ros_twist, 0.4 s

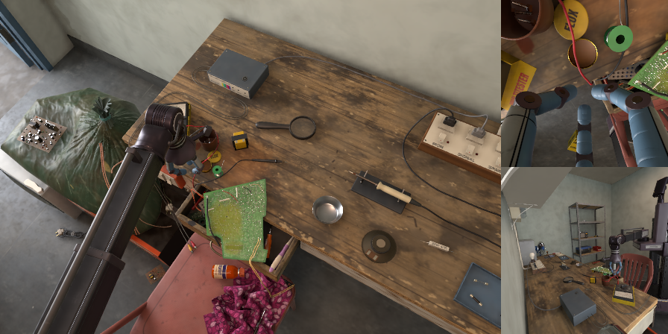R 480 749 54, 0 0 -100, -18 -98 0, 21, tips 0 -19 147, 16 9 146, -16 9 147. Camera 631 169 1059, 2 47 -88, 97 -22 -10

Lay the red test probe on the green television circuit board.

twist: {linear: {x: 0.002, y: 0.000, z: -0.014}, angular: {x: 0.00, y: 0.00, z: 0.00}}
gripper: {position: 0.022}
thumb: {thumb_x: 0.000, thumb_y: 0.000, thumb_z: 0.000}
index: {index_x: 0.000, index_y: 0.000, index_z: 0.000}
middle: {middle_x: 0.000, middle_y: 0.000, middle_z: 0.000}
